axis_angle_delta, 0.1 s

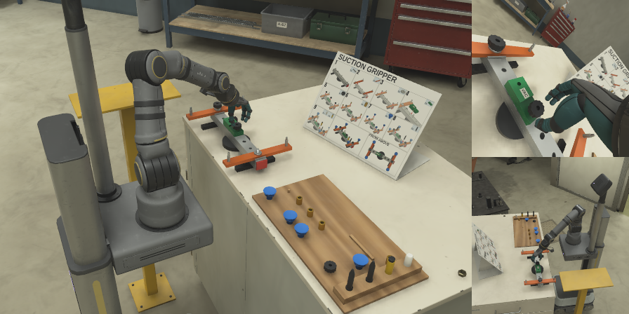R 430 275 1003, 0 0 -100, 95 30 0, 38, tips 13 14 104, 20 64 105, 5 65 106. Base. Camera -215 -1050 1885, 35 74 -57, 90 -43 1

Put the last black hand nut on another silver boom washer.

position: 1.4 -6.0 0.7; rotation: -0.70 0.62 -0.35 0.2; gripper: 4.0; thumb: 0.0 -0.1 0.0; index: 0.0 0.1 0.0; middle: 0.0 0.1 0.0
base: 0.0 0.0 0.0
